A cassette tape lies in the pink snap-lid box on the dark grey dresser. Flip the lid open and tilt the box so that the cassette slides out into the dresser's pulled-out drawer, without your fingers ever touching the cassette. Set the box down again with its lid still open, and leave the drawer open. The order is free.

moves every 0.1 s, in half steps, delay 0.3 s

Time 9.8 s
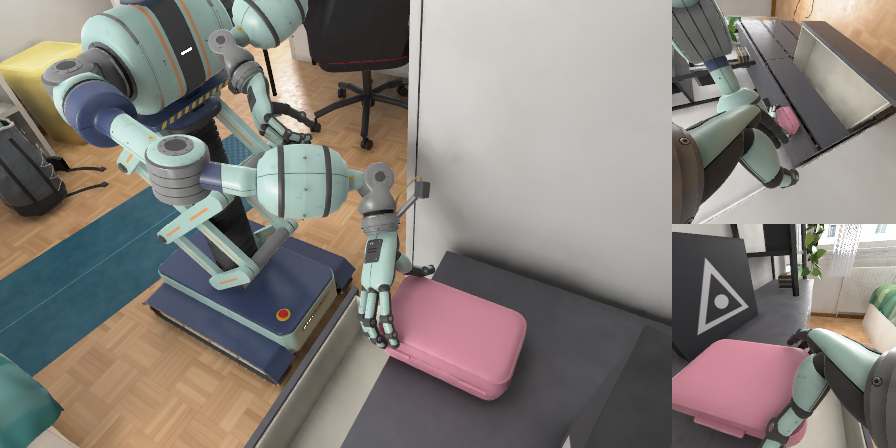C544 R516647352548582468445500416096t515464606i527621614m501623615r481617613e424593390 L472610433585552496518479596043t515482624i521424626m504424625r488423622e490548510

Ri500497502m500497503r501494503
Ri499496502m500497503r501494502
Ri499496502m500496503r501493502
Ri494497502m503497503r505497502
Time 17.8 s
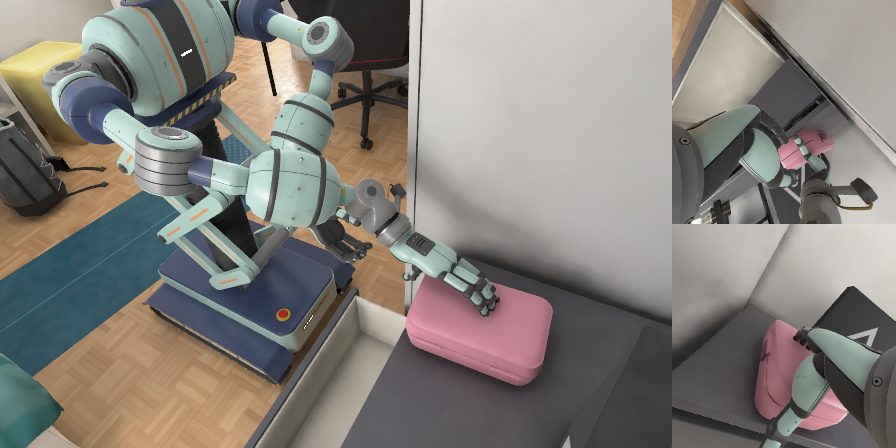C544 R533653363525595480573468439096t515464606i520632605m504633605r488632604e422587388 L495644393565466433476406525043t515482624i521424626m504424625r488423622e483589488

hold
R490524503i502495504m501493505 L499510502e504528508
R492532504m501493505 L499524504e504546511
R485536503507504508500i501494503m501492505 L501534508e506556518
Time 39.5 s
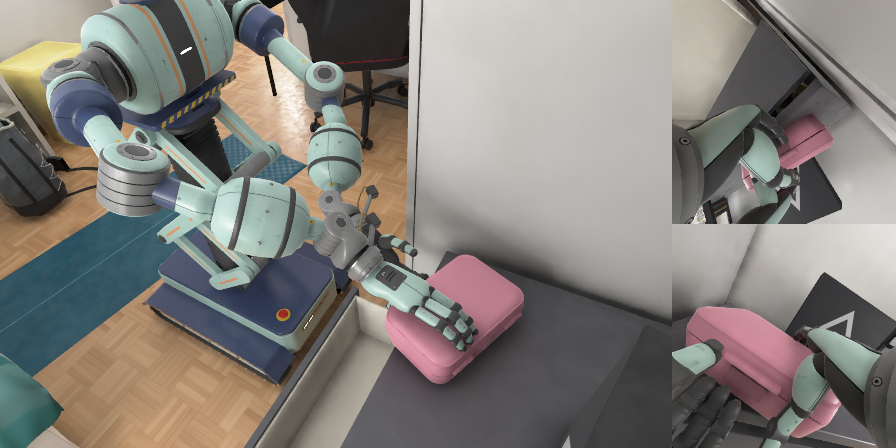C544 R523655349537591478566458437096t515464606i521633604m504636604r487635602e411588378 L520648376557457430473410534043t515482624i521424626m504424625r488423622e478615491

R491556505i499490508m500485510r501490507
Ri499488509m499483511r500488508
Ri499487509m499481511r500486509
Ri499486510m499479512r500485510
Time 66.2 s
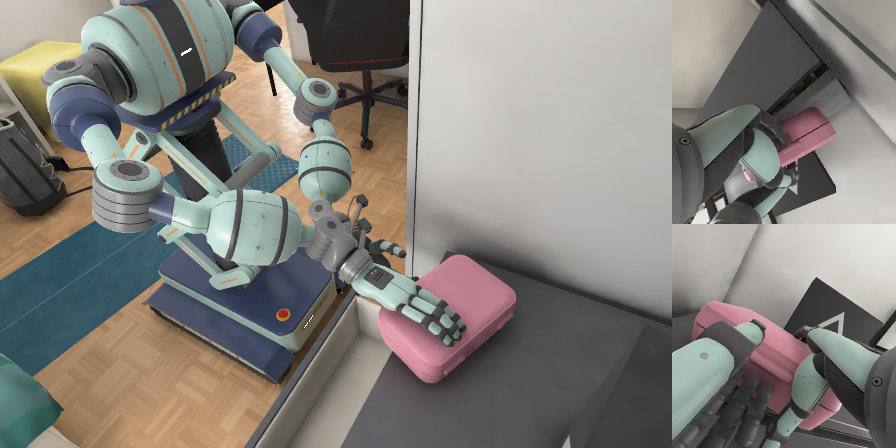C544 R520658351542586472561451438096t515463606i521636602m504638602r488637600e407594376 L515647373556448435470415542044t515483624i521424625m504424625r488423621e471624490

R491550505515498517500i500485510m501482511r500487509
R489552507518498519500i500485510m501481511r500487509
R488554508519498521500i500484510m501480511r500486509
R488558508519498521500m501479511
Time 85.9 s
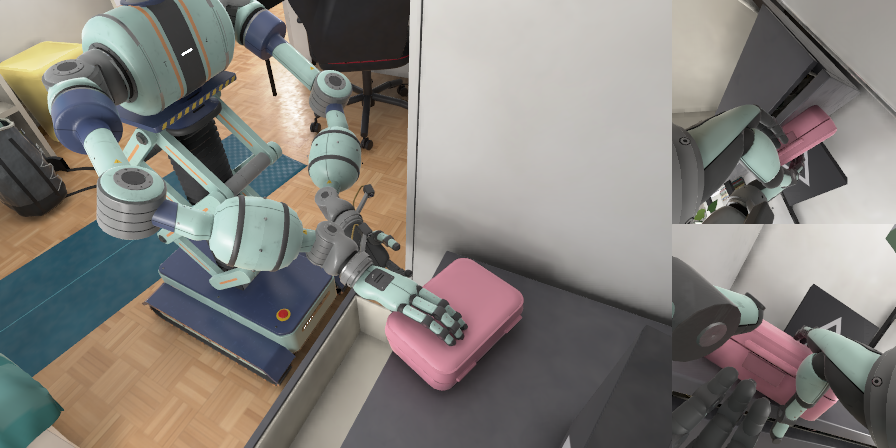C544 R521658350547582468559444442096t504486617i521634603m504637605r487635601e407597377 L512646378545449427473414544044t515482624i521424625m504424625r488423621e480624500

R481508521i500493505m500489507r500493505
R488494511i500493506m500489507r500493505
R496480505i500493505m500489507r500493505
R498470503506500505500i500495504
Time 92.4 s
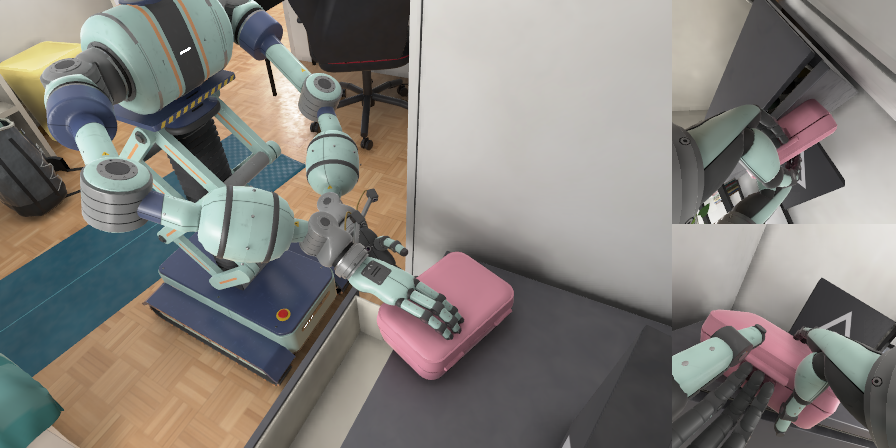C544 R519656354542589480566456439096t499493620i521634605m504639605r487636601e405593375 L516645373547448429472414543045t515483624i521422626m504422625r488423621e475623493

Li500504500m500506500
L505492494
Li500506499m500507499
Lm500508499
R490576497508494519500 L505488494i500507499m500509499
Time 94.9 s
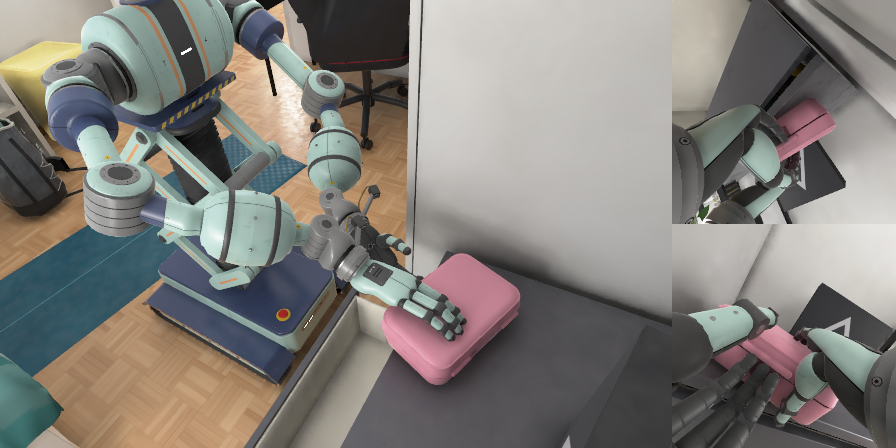C544 R520656353542587476566452443096t500502623i520633605m502637606r485633603e405594375 L516643372548451427473413541049t515483624i520421626m503417626r488423621e476621493

R490588503508496509500 L508484493m499478509
R490590503508496509500 L508484493i499525494m499480507
R501506496502500501500 L501506498502500501500i499526494m499489503
Li499527494
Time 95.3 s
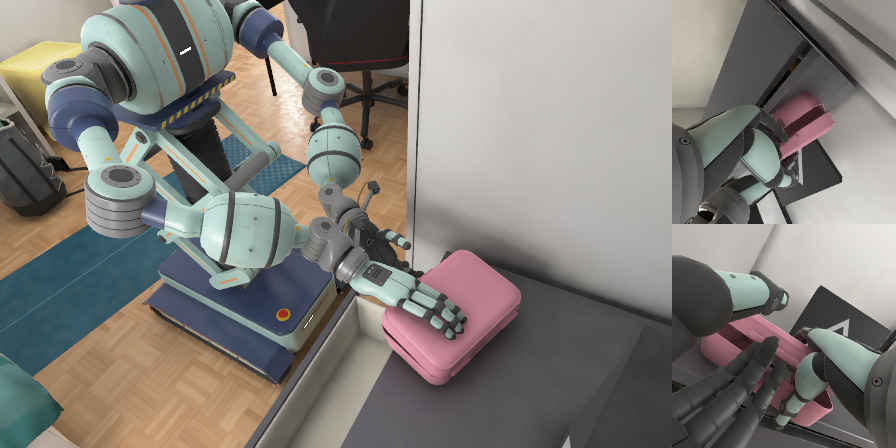C544 R520656353545586474565449444096t500499622i520635604m502638606r485635602e404596375 L516639372548450428473414542035t515483624i522421625m505445618r488423621e477620493

Li500520495
L498504506i500487503
Li500480505
Rt501518502i500489505m500485505r500494503 L500506503500500500500i500483504
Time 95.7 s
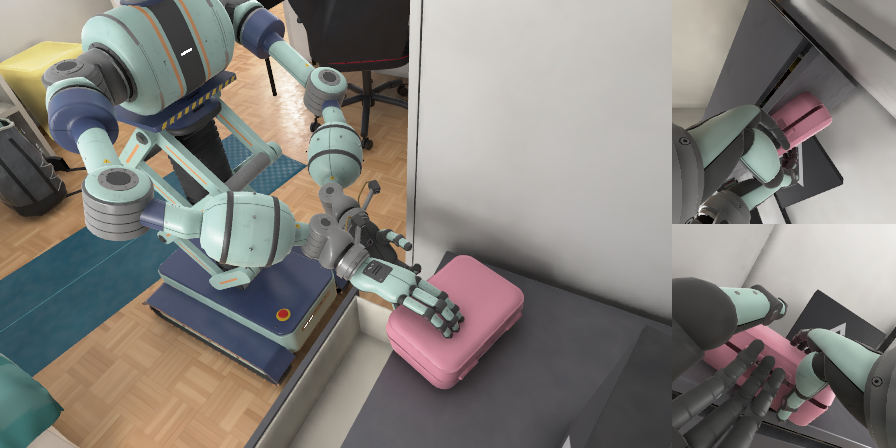C544 R521654352546584472564447445096t499506623i520622612m502624613r486622610e404595374 L517639370548451427474413541034t515483624i521443621m504424625r488423621e478619493

Rt500509501i500495503m500493503r500496502
Rt500502500i500501500m500501500r500501500
Rt503500499i500500499m500500499r500500499 Li500499500
Rt501499499i500499500m500499500r500500499
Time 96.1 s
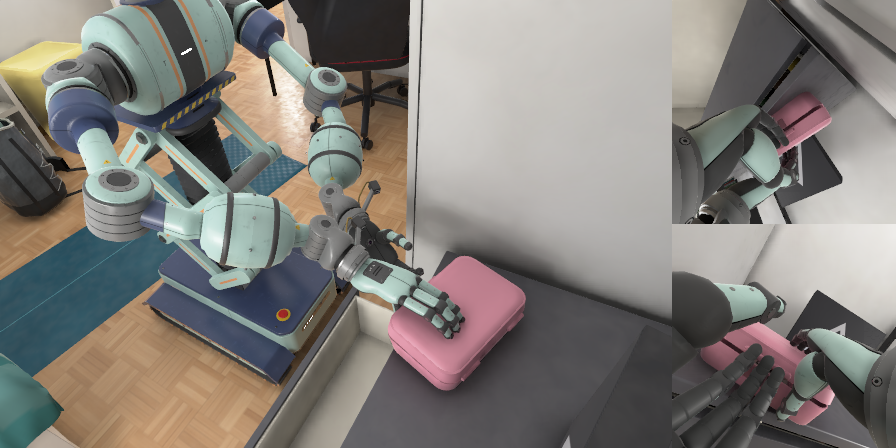C544 R521654352546584472564447445096t500507625i521622613m502624613r486622610e403596374 L517639371548450428473413542042t515482624i521427625m504424625r488423621e478619493

R497520500t503497499i500499500m500498500r500499500
Rt503491498i500501499m500500499r500501499
Rt502480492i500502498m501501498r501502499
Rt503483494r501502499
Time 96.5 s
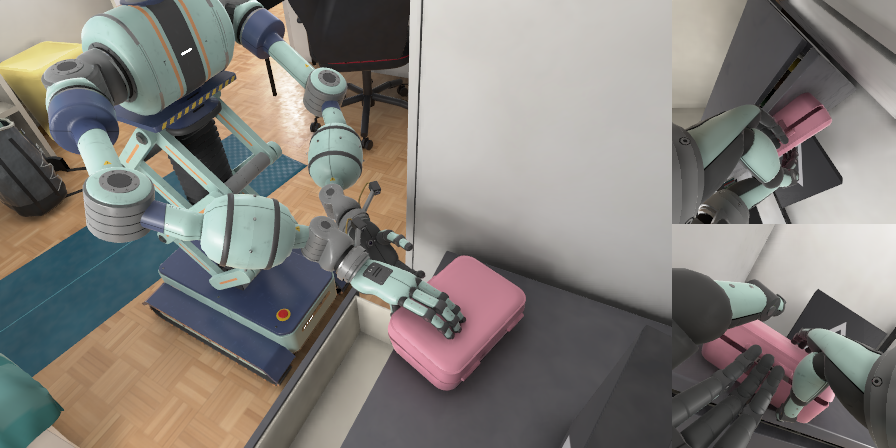C544 R521655352546584472564447445096t500506624i521626610m502628610r486626607e403596374 L517640371548450428473413542044t515483624i521424625m504424625r488423621e478619493

Rt502490497
Ri500498502m500498502
Ri500497502m500497502r500498502
Rt500502500m500496503r500497502
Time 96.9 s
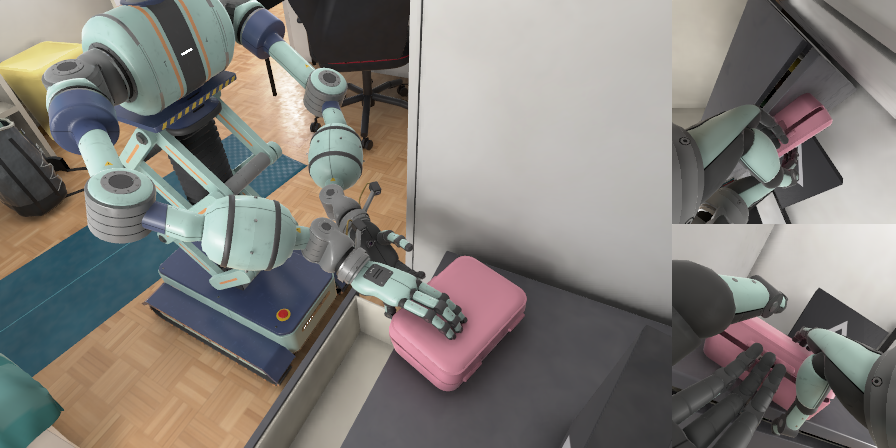C544 R521656352546585473565447445096t504489618i521630606m503632606r487630604e404596374 L517640371548450428473413542044t515483624i521424625m504424625r488423621e478619493

Ri500496503
R496508502t500500499m500495503r500496502 L494500508
R496502502i499496503m500495503 L486506527
R493494509502500504500i499496503m500495503r500497503 L477512551
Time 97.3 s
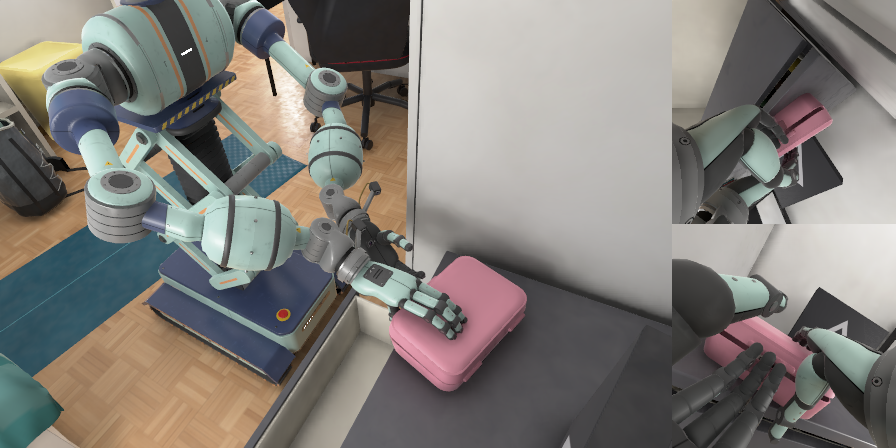C544 R521656352546585473565447445096t505486618i521630606m503632607r487630604e404596374 L517640371548450428473413542044t515483624i521424625m504424625r488423621e478619493

R483484525496502502500i499496502e509488505 L472516577
R474478546492504501500r500498502 L469514593498504499500
R467480563486506499500i500499500m500499500r500500499 L475506605498506499500
R462494577482506493500t504489496i501503498m501502499r500503498 L482498609498508499500
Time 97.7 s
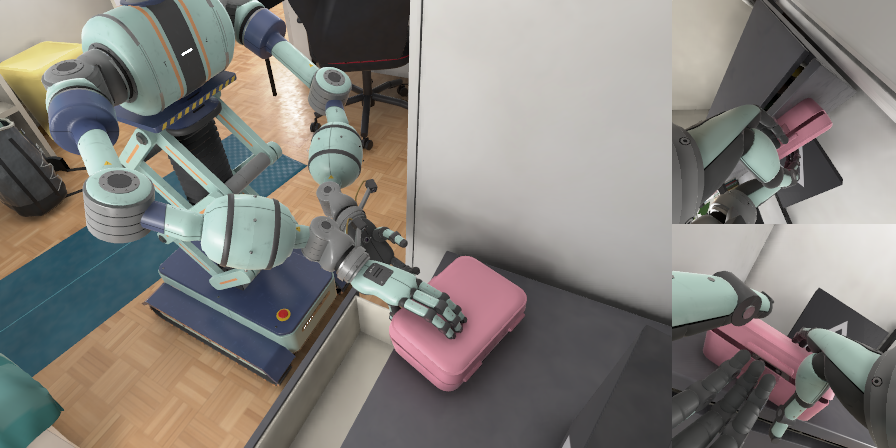C544 R521655352545585473565448445096t505486617i521628608m503630608r487628606e403595374 L515642376548451428473413541044t515483624i521424625m504424625r488423621e481621499

R459510580482504488500t507484493i501504498m501503499r500504498e510532510 L491492608498510499500
R464520574484502485500t507484492i501504498m501503499r501503498e516538515 L495492606498510499500
R472534564487500484500t505489493 L496492607498510499500
R479548549492500488500t503493495 L497490610498510499500
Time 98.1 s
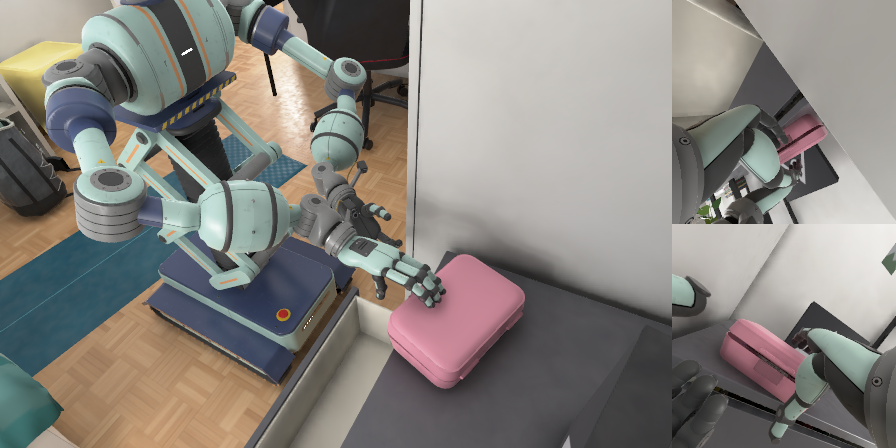C544 R514652364546581463562441448096t506483616i520626609m503627609r487627606e401594373 L510644398546451426475413543044t515483624i521424625m504424625r488423621e491625520

R486558527 L497490610498512499500e513480605
R493556509498500499500t501498499 L496490602500510497500e505478599
R496544505 L497492577500508497500
R496530502 L497494552498506499500
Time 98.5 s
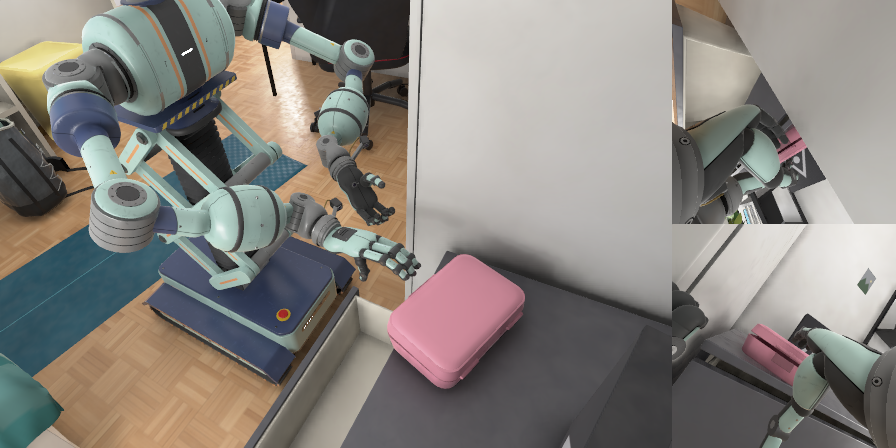C544 R509659377553572455555431453096t514466607i521630607m504630609r488630604e402603375 L509643420540451423479413544044t515483624i521424625m504424625r488423621e497623544

L497498526
R499502502
hold
hold
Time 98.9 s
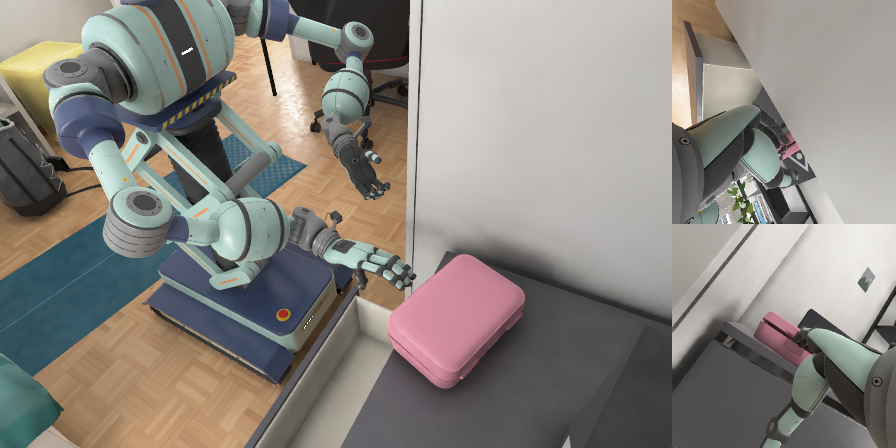C544 R508669379554571455554430454096t514464607i521630607m504630609r488630604e404609378 L508642437535450421481413546044t515483624i521424625m504424625r488423621e497619562

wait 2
R497496500 L496496502
L495494503
L495492503
R499496502
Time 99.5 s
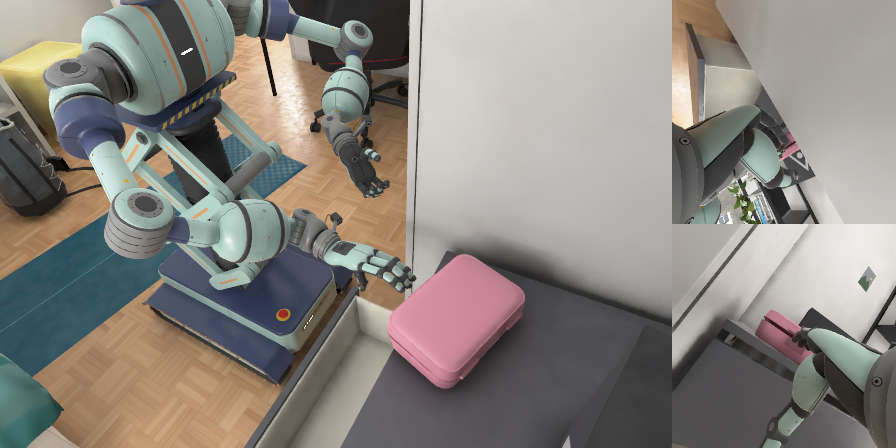C544 R508669379554571455554430454096t514464607i521630607m504630609r488630604e404609378 L508642438535450421481413546044t515483624i521424625m504424625r488423621e497619563

L498498503
hold
hold
R504500495498500499500
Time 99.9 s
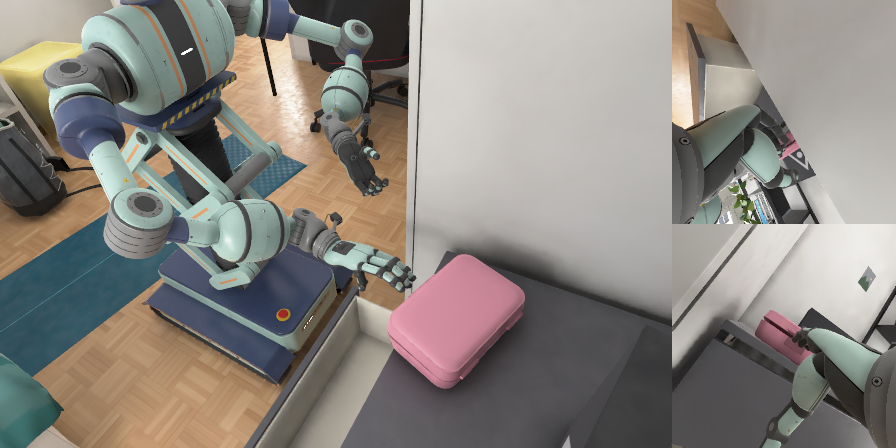C544 R508669378554571455554430454096t514464607i521630607m504630609r488630604e404609378 L508641438535450421481413546044t515483624i521424625m504424625r488423621e497619563

R509500489
R515500481497500498500e522504515
R519500479
R518492481
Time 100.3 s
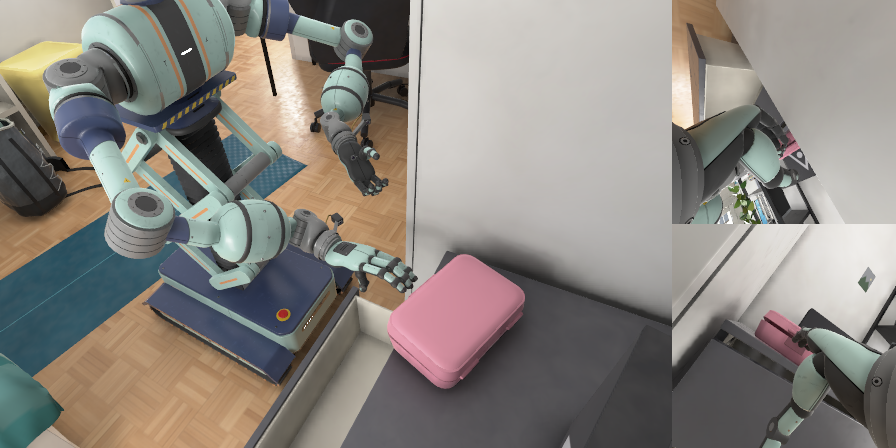C544 R509669378554571454554429454096t514464607i521630607m504630609r488630604e404609378 L508641439535450421481413546044t515483624i521424625m504424625r488423621e497619564

R511482486498500499500
R506474489
R503470492r500501500
R503462492
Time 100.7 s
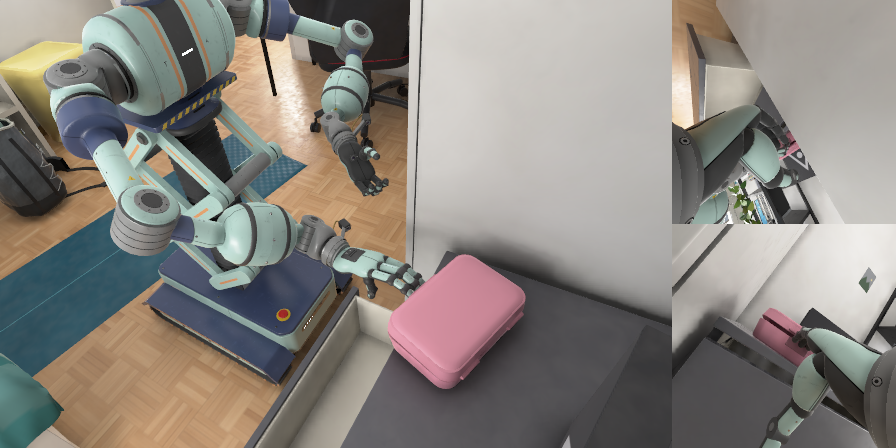C544 R513668373555570454553428455096t514464607i521630607m504630609r488630604e406609379 L508641439535450421481413546044t515483624i521424625m504424625r488423621e497619564

R505456491e510480500
R506452489502500501500
R509450489503500502500
R511448486503500502500 L497498500
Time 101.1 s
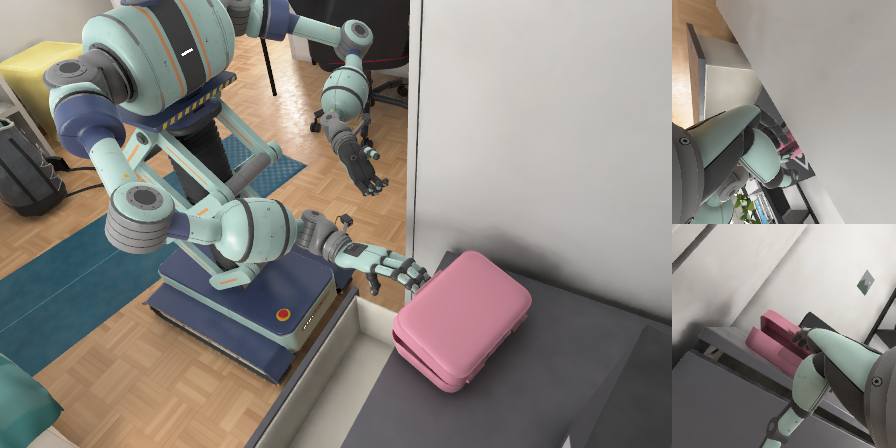C544 R514662371555569453553428456096t514464607i521630607m504630609r488631605e405606378 L508641439535450421481413546044t515483624i521424625m504424625r488423621e497619564

R515444481503500502500
R517444475502500504500e519470505
R520448472502500504500r499501499
R524448470503500502500
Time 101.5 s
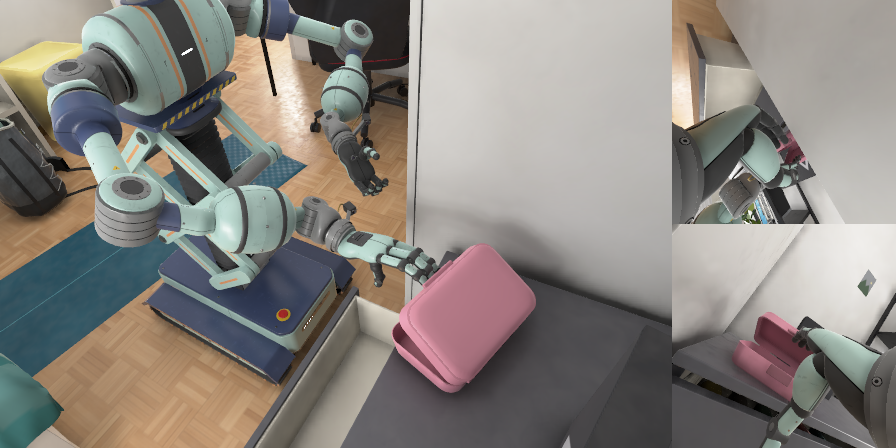C544 R517651368554571455554430454096t514464607i521630607m504630609r488631605e405600376 L508641439535450421481413546044t515483624i521424625m504424625r488423621e497619564

R526454467503500502500
R529458464502500504500
R528464461502500504500r501500500
R530472460503500502500e537492524
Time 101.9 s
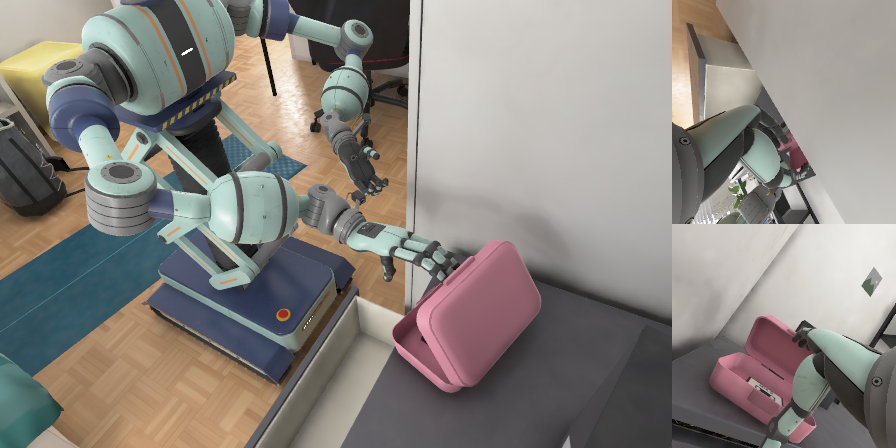C544 R522641362552573456556432453096t514464607i521630607m504630609r487631604e405593375 L508641439535450421481413546044t515483624i521424625m504424625r488423621e497619563

R531476461503500502500
R527482466
R522488469
R516492477
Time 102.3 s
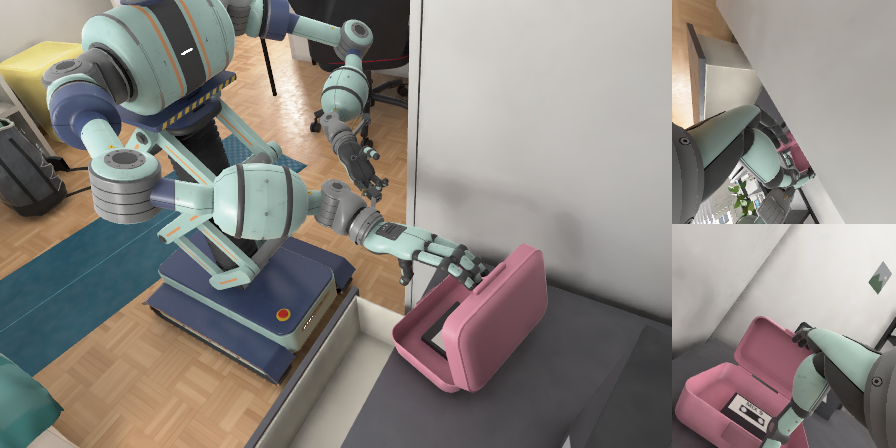C544 R529634353550576458558435451096t514464607i521630607m504630609r488631604e408588377 L508641439535450421481413546044t515483624i521424625m504424625r488423621e497619563

R508494486500500500500
R501496496
hold
R496498502
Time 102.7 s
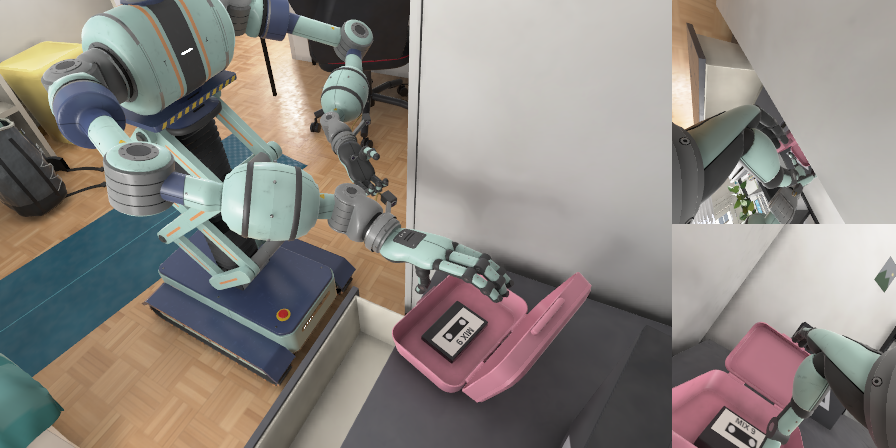C544 R534632347549576458558435451096t514464607i521630607m504630609r488631604e413588380 L508641439535450421481413546044t515483624i521424625m504424625r488423621e497619563

hold
R495500503502502501500t501501501i500498501m500498501r500498502
R490508513505504504500t501504505i500495505m500495505r500494505
R486514524507506508500t500508507i500492507m500491507r500491507
R477522535511510512500t500510508i500490508m500490508r500490508e520504516
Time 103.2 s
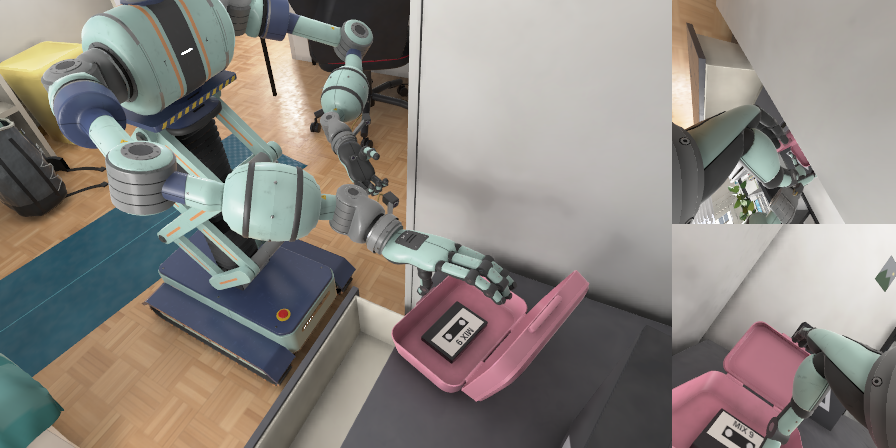C544 R534632346549576458558435451096t514464607i521630607m504630609r488631604e414588380 L508641439535450421481413546044t515483624i521424625m504424625r488423621e497619563

R472528544514512514500t500510507i500489508m500489508r500490508e522498517
R471534549515512517500t500507504i500489507m500489507r500489508
R474534546515512517500t500505503i500489507m500489507r500489507
R478534534514510514500t500504502i500489506m500489505r500489505
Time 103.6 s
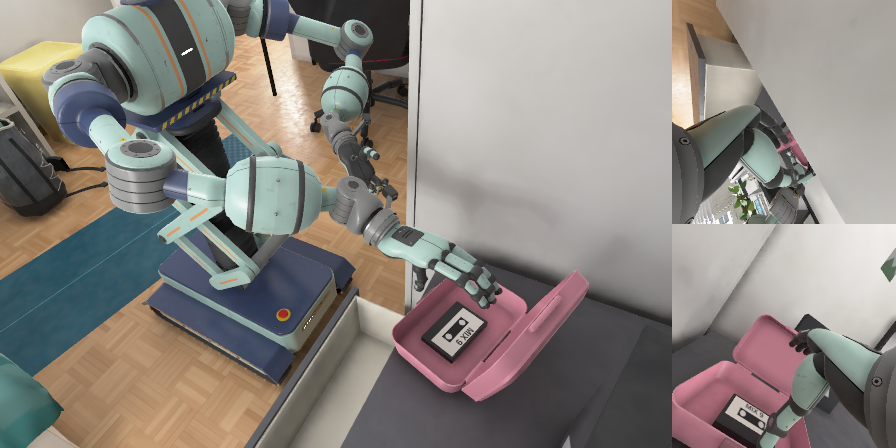C544 R531636352542582461559443443096t515473615i521620615m504620617r488621613e414587380 L508641438535450421481413546044t515483624i521424625m504424625r488423621e497619563

R485530522510506510500t500505503i500489504m500489502r500489502
R490530513507502508500t500507503i500489502m500489500r500489501
R493528505505502507500t500508504i500491501m500490500r500490500
R496528502505500504500t500509503i500491500m500490500r499490500
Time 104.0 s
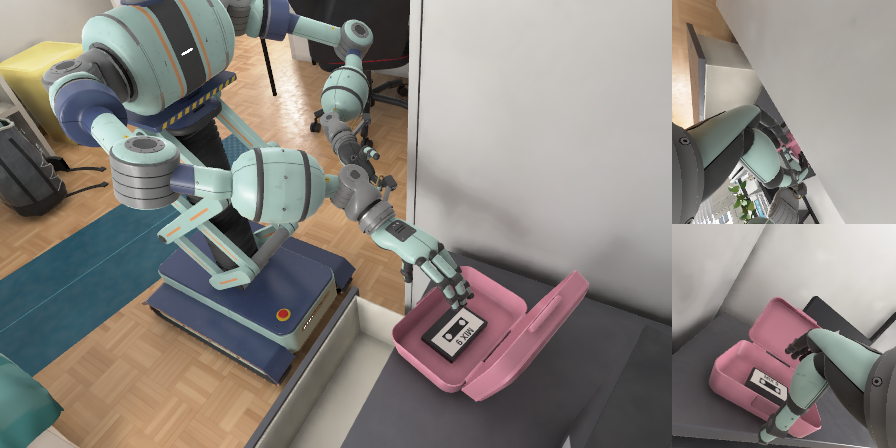C544 R526644360530590467560456433096t515481620i521606624m504605625r488606621e415587382 L508641439535450421481413546044t515483624i521424625m504424625r488423621e497619563

R496528502505500504500t500510502i500491500m500490500r499490500
R496522502t500509501i500490500m500489500r500489500
R496514502502500501500t500509500i500490500m500489500r500489500
R496506502t500509500i500489500m500489500r500489500
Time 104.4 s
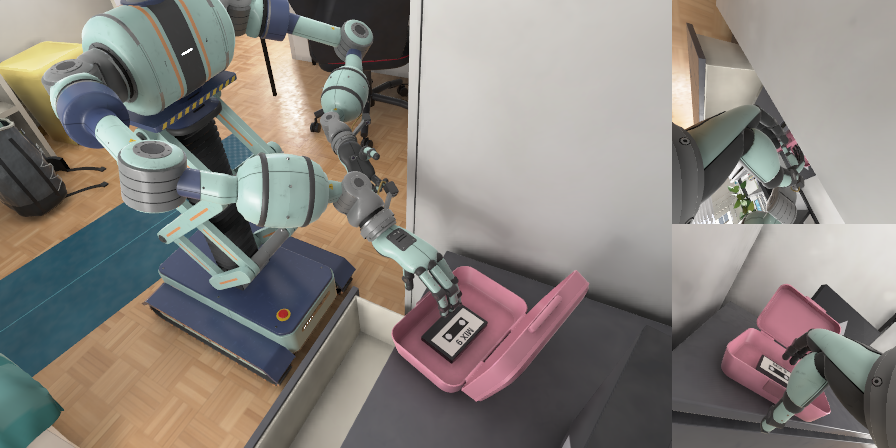C544 R526651361526592471561461431086t515491624i521592626m504592625r487592621e416590383 L508641439535450421481413546044t515483624i521424625m504424625r488423621e497619563

Rt500510500i500489500m500489500r500490500
Rt500510500i500489500m500489500r500490500
Rt500511500i500494500m500495500r500495500
Rt500511500i500494500m500495500r500495500
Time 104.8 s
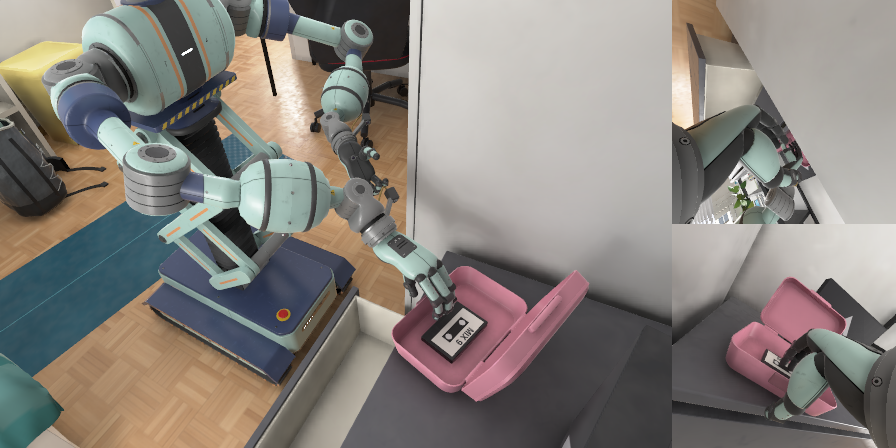C544 R526654361525593472561462431060t515504624i521579626m504577625r487578622e417592383 L508641439535450421481413546044t515483624i521424625m504424625r488423621e497619563

Rt500511500r500496500
Rt500511500r500497500
Rt500506499i500495499m500498500
Rt500501500i500498500m499500500
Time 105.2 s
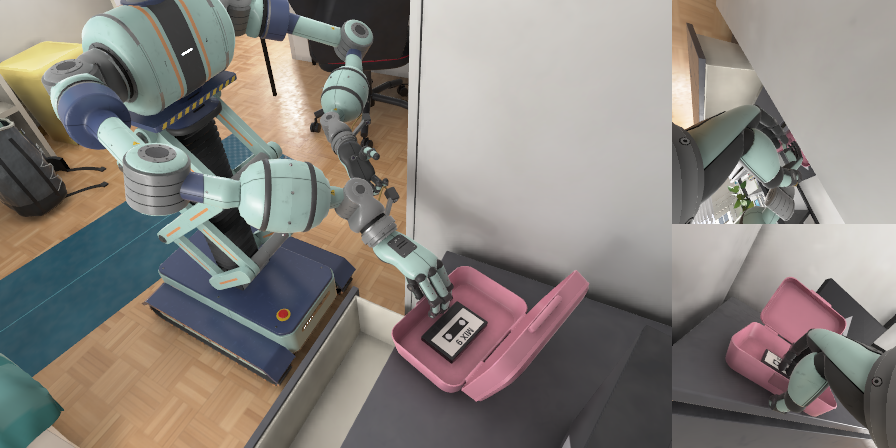C544 R526654361525593472561462431037t515517624i521569626m504569625r487570622e417592383 L508641439535450421481413546044t515483624i521424625m504424625r488423621e497619563

R496500502t500501500i500496500m500497500r500496500
R493504502t500504500i500495500m500495500r500495500
Rt500505500i500494500r500495500
Rt500505500i500494500m500495500r500495500
